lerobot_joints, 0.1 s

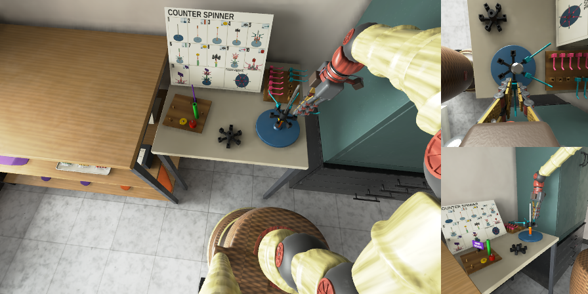R joints 2 -10 36 94 11 59 -105, 512 28 147, 1 16 -99, 99 12 3, 12. Torso joints 5. Base. Camera 34 206 734, 41 10 -91, 24 -97 0
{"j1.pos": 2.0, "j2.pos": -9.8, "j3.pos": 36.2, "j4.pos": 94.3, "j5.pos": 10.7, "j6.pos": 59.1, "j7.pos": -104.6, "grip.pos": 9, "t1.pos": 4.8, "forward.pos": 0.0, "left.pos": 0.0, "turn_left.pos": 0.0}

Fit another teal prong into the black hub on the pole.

{"j1.pos": 2.1, "j2.pos": -10.0, "j3.pos": 36.4, "j4.pos": 94.5, "j5.pos": 10.9, "j6.pos": 58.6, "j7.pos": -105.4, "grip.pos": 0, "t1.pos": 4.7, "forward.pos": 0.2, "left.pos": 0.0, "turn_left.pos": 0.0}
